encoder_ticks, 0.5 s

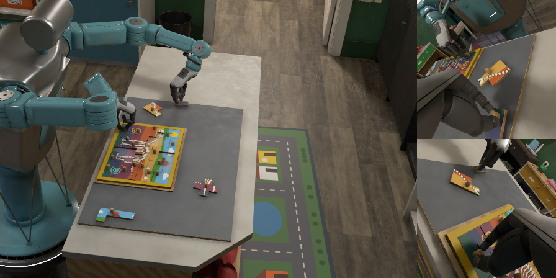R joints 120 11 -103 127 58 -79 100, 433 33 43, -7 -3 -100, 92 38 -8, 4, tips 15 33 125, 16 60 125, 6 44 69. L joints 108 34 -92 52 125 -98 -108, 608 255 41, 0 0 -100, 61 79 0, 1, tips 15 -34 125, 16 -57 126, 6 -44 69. Torso joints 97. Base. Camera 842 -1584 1271, -4 79 -61, 99 10 6
3418,2177,873,3496,2704,1153,3189,4,15,33,125,16,60,125,6,44,69,3274,2436,999,2639,3473,930,816,1,15,-34,125,16,-57,126,6,-44,69,97,0,0,2048

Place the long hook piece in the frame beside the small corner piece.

3474,2448,868,3612,2747,1307,2907,13,15,27,125,15,66,126,6,44,73,3336,2454,994,2880,3519,1013,1002,0,15,-39,124,16,-53,125,6,-44,69,96,0,0,2048
